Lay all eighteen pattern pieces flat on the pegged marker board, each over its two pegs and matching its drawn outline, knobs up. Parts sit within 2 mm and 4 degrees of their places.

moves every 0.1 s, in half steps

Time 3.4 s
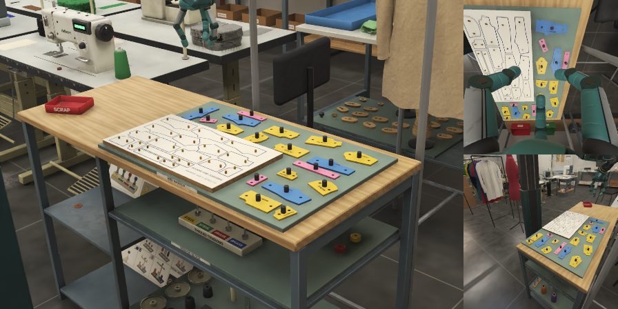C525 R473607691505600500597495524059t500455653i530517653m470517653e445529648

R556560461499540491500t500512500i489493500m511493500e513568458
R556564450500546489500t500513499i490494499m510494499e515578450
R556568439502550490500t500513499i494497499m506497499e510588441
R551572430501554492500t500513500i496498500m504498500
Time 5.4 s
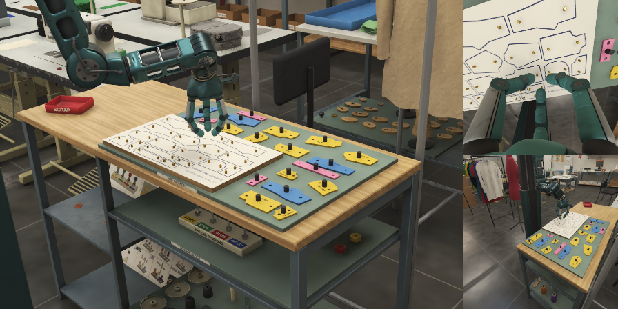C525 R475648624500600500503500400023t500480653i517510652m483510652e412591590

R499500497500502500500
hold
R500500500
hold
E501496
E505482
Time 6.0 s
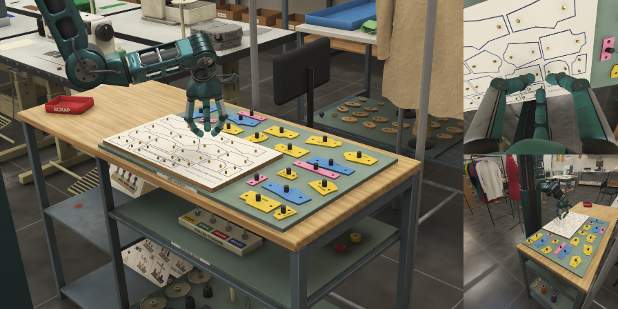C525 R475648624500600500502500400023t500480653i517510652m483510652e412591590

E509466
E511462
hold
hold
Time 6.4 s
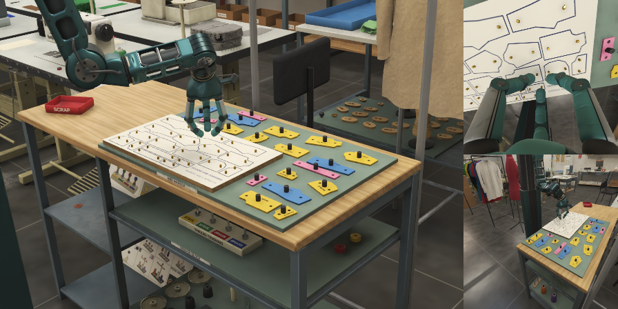C525 R475648624500600500502500400023t500480653i517510652m483510652e412591590

hold
hold
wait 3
B500500499
B500500494
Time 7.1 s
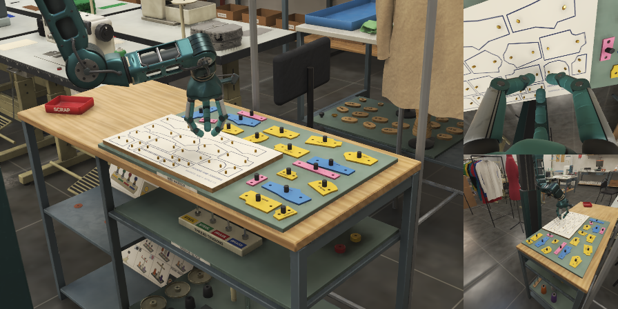C525 R475648624500600500502500400023t500480653i517510652m483510652e412591590

B500500486
B500500477
R501500498 B500500469
B500500462
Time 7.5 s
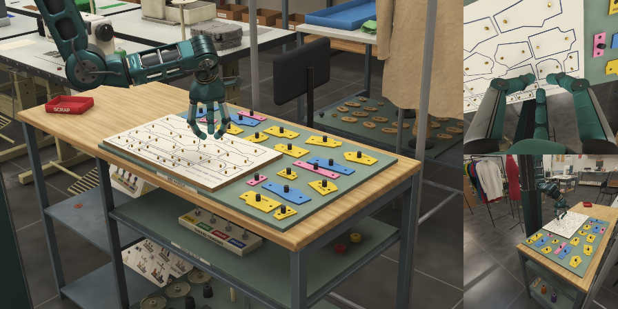C525 R478648618500600500496500400023t500480653i517510652m483510652e413591587

B500500455
B500500447
B500500441
R501500498 B500500436
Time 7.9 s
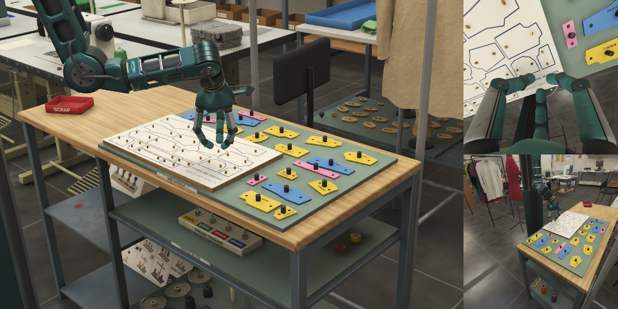C525 R483648601500600500481500402023t500480653i517510652m483510652e414591581

B500500431
R500500498500502500500 B500500427
B500500423
B500500420
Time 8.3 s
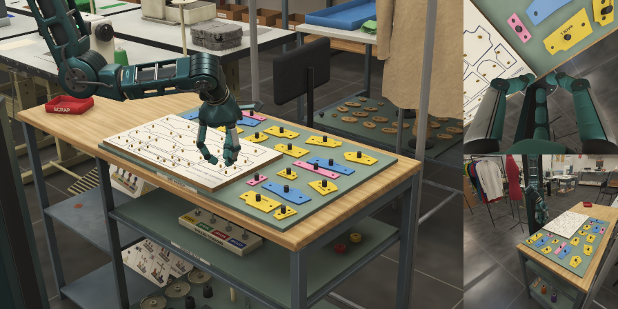C525 R486648577500600500460500409023t500480653i517510652m483510652e414591572

B500500417
B500500416
B500500415
B500500416
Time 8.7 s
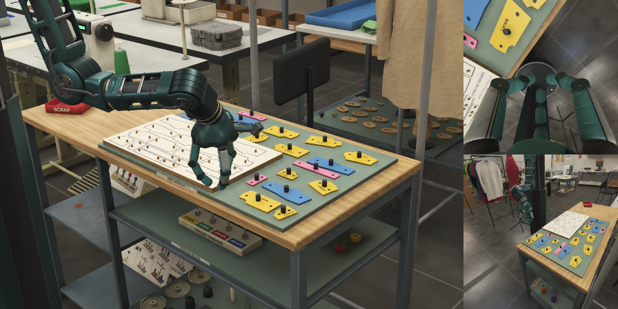C525 R483648549500600500438500421023t500480653i517510652m483510652e412591563

B500500417
B500500419
B500500423
B500500427
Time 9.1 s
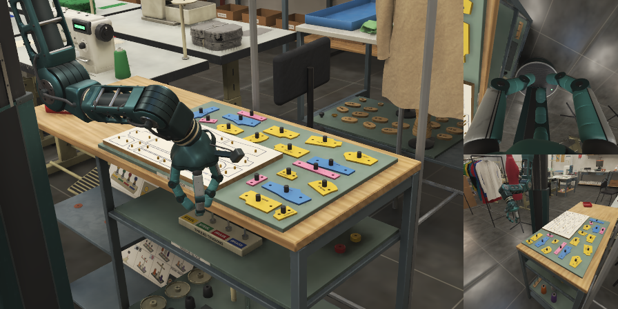C525 R473648523500600500421500439023t500480653i517510652m483510652e407591554

B500500430
B500500435
B500500441
B500500447
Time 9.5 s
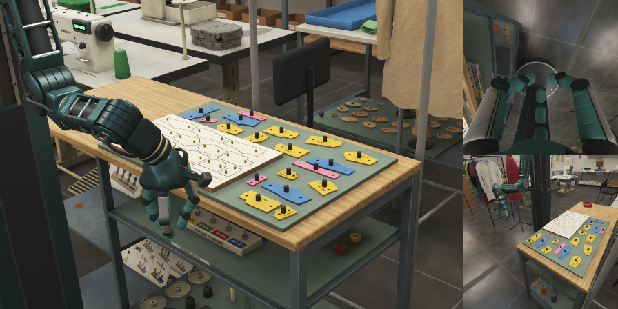C525 R460648505500600500410500455023t500480653i517510652m483510652e402591547

R501498502 B500500454
B500500461
R501500501 B500500469
B500500477
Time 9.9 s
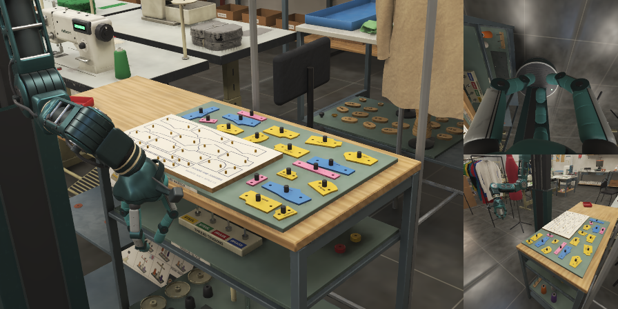C525 R451648495500600500406500467023t500480653i517510652m483510652e399591544

B500500486
R501500501500498500500 B500500493
B506500498
B518500500
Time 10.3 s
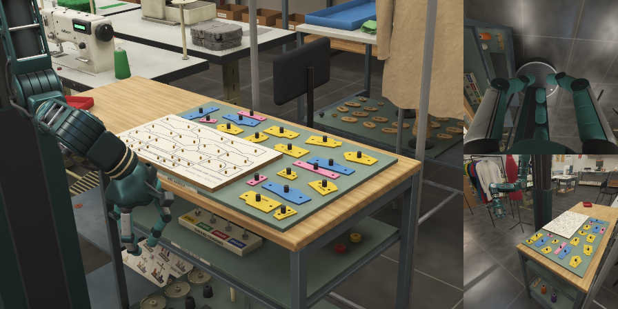C525 R449648493500600500405500468023t500480653i517510652m483510652e398591543

B533500501
B545500501
B555500501
B560500500
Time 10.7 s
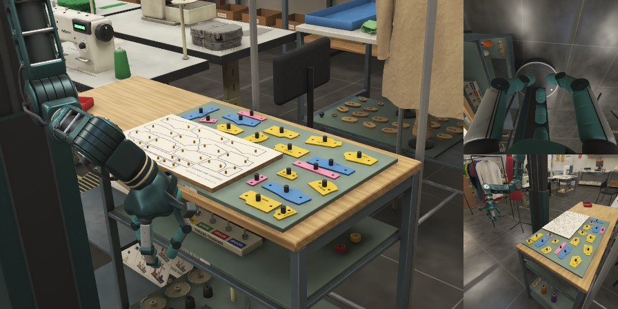C525 R461648479500600500405500468023t500480653i517510652m483510652e410591530

B560500500
B556500500
B548500500
B537500500
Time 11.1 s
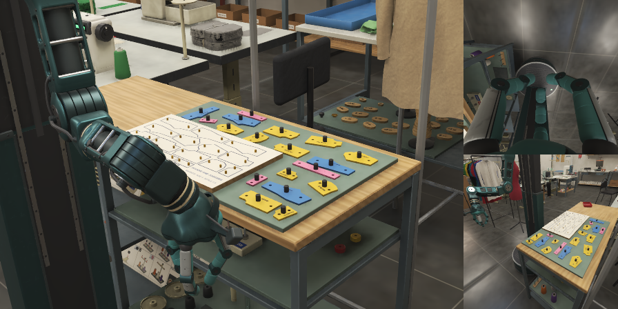C525 R478649461500600500405500468023t500480653i517510652m483510652e427591512

B523500500
B509500500
hold
hold
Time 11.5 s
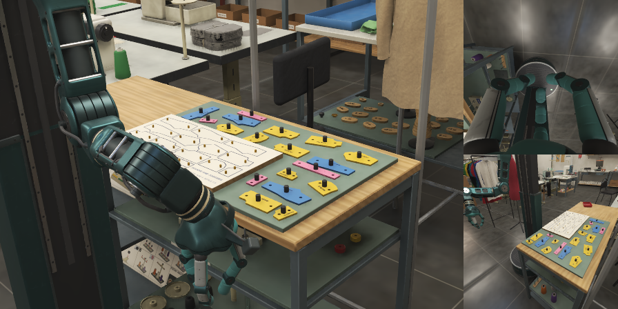C525 R482649456500600500405500468023t500480653i517510652m483510652e431591507

hold
hold
hold
hold
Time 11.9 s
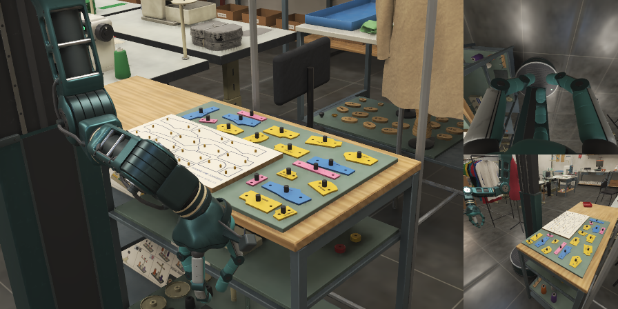C525 R482648457500600500405500468023t500480653i517510652m483510652e430591507

hold
hold
hold
B500500504
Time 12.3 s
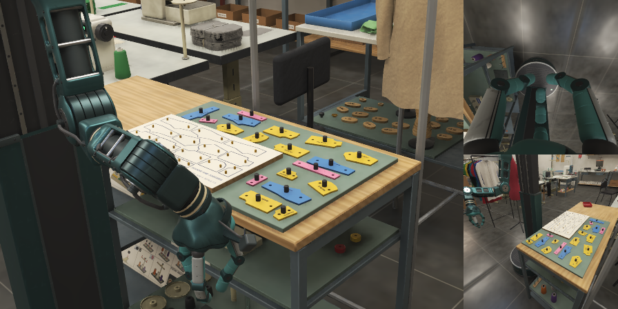C525 R482648457500600500405500468023t500480653i517510652m483510652e430591507

B500500510
B501500518
B502500526
B502500532
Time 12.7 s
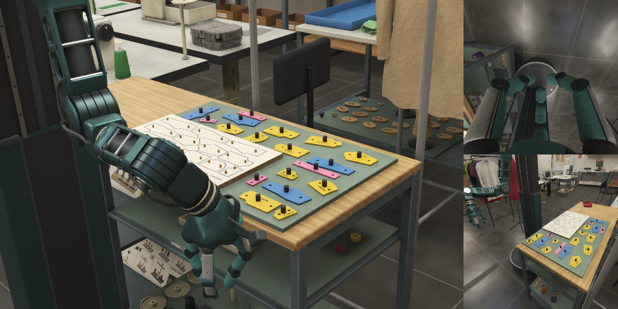C525 R486648460500600500407500464023t500480653i517510652m483510652e432591508

R501500501 B501500538
B502500544
B502500551
B503500556
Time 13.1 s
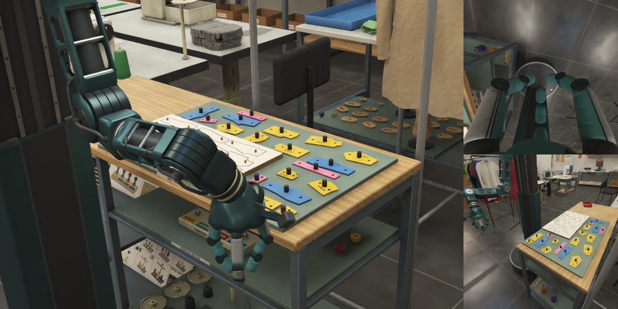C525 R496648471500600500412500452023t500480653i517510652m483510652e437591511

R501500502 B503500561
B503500566
B503500570
B504500574
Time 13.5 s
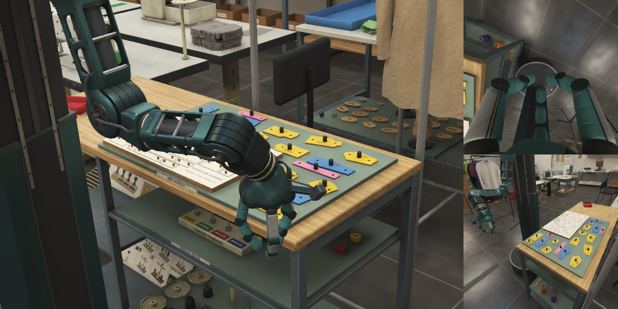C525 R509648489500600500423500436023t500480653i517510652m483510652e443591517

B504500577
B504500580
B504500583
B504500585
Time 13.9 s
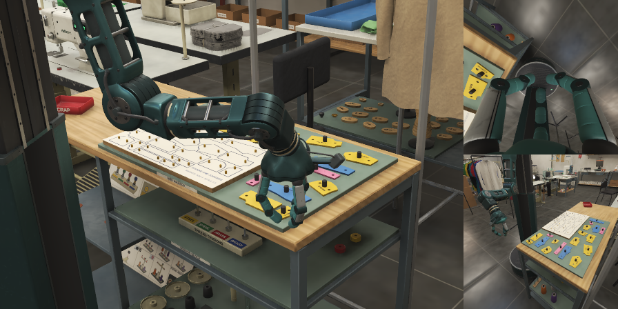C525 R520648514500600500441500420023t500480653i517510652m483510652e448591525

B504500585
B504500585
B504500585
B504501585
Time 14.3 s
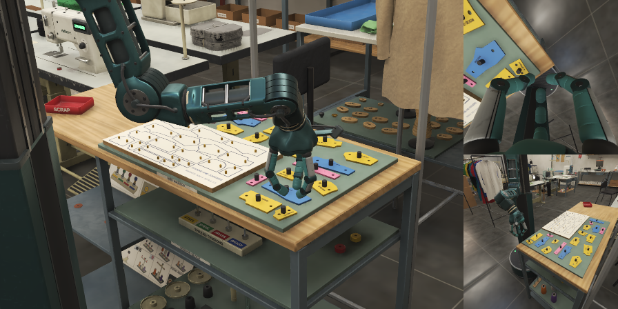C525 R524648542500600500463500407023t500480653i517510652m483510652e452591535

B504501584
B504501581
B504501579
B503500576
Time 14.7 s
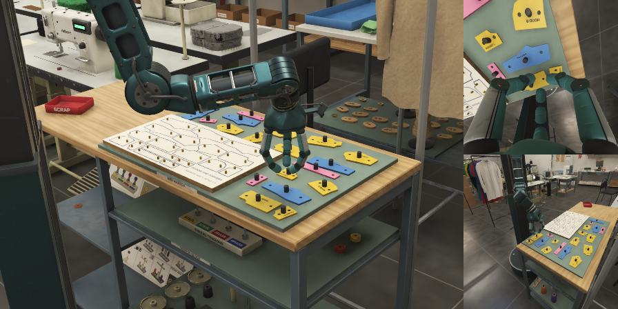C525 R521648570500600500486500401023t500480653i517510652m483510652e453591546

B503500572
B503500567
B503500563
B503500558
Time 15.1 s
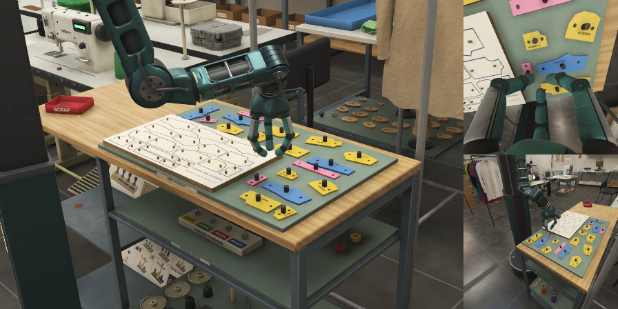C525 R513648592500600500507500400023t500480653i517510652m483510652e452591554

B503500552
B502500546
B502500541
B502500534
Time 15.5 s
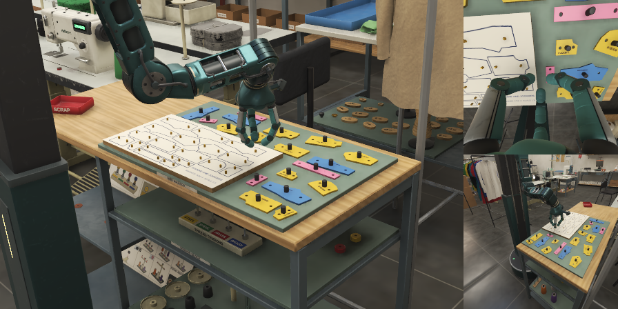C525 R506648606500600500521500402023t500480653i517510652m483510652e450591560

R501500498 B502500528
B501500520
B500500514
R501500498
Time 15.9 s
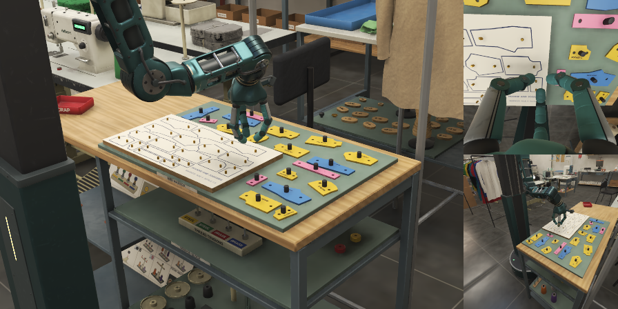C525 R502648612500600500528500404023t500480653i517510652m483510652e449591562

hold
hold
hold
hold
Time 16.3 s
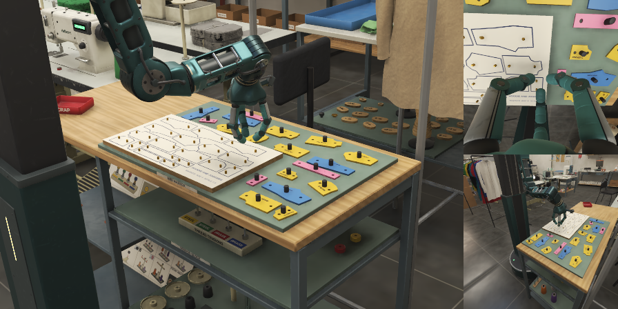C525 R502648612500600500528500404023t500480653i517510652m483510652e449591562

R501504496501506498500
R503508487501518496500
R507518470502540491500
R510528454506560487500
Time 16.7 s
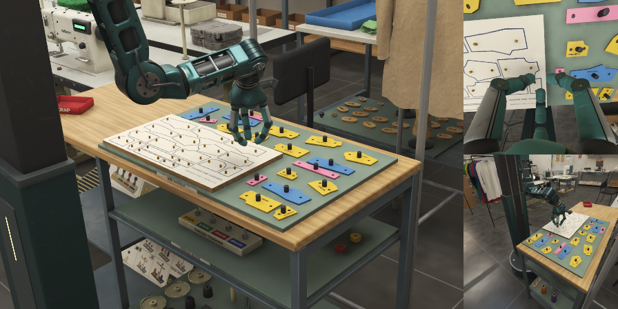C525 R503650609503600501513500401023t500480653i517510652m483510652e445592560

R511536444507574482500
R512536442507576482500
R512530452506564484500
R510522467503548487500
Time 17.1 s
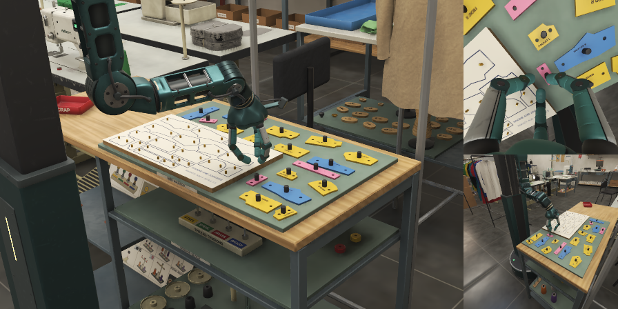C525 R506658597515599501462507408023t500480653i517510652m483510652e431594552

R506514481502528491500
R502508491501514496500
R501504496
hold
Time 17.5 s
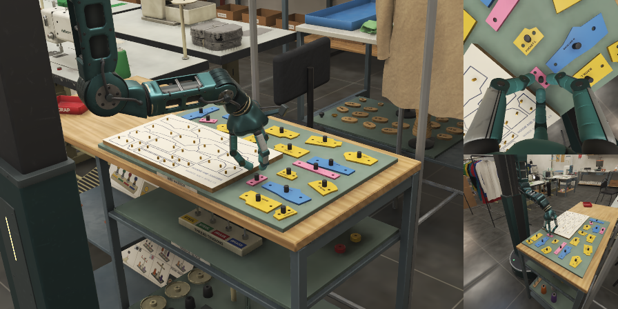C525 R506660594519598500450509414023t500480653i517510652m483510652e428594551

hold
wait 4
R497506500
R496512499
R496520499
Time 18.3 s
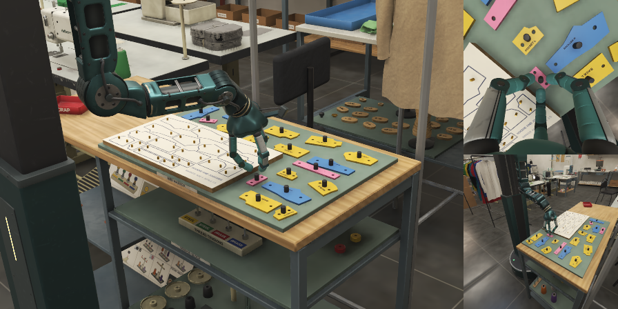C525 R506661594519598500450509414023t500480653i517510652m483510652e428594551

R496524499t500504499i498499500m502499500
R497524500t500506499i496498500m504498500
R500522500t500505500
R502516501t500504500i496498500m504498500
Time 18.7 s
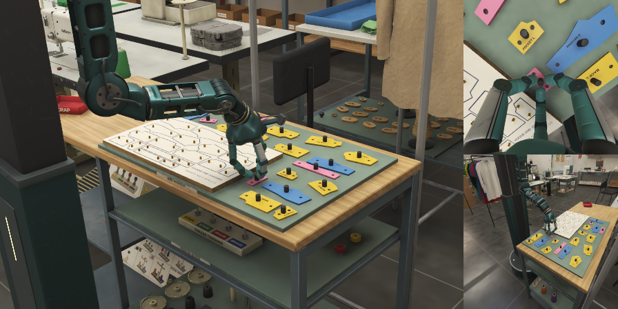C525 R506666594519598500450509414015t500485652i514508652m486508652e429594551

R500510500t500504500i496498500m504498500
Rt500505500i496498500m504498500
Rt500502500i496498500m502499500
Rt500503498i496497497m504498497
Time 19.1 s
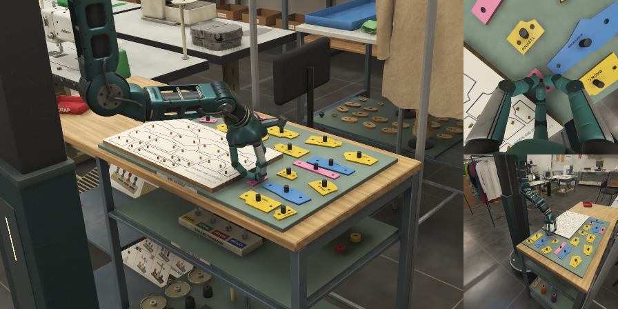C525 R506667594519598500450510414009t500488653i512507653m488507653e429594551

Rt500508495i489494493m511494493
Rt500513492i484491489m517490489
Rt500513493i484491490
R500498500i484491490
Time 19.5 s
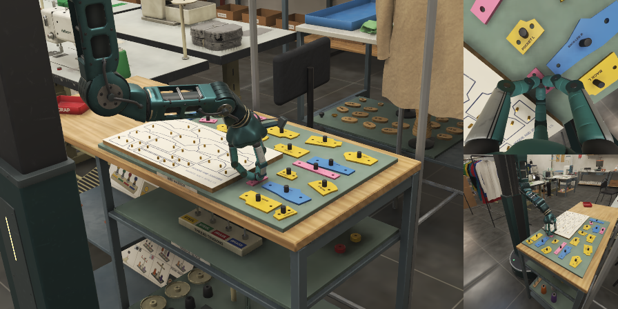C525 R506667594519598500450509414007t500489651i510506652m489506651e429594551

R500492500
R500484500
R500476500
R496470502500498500500
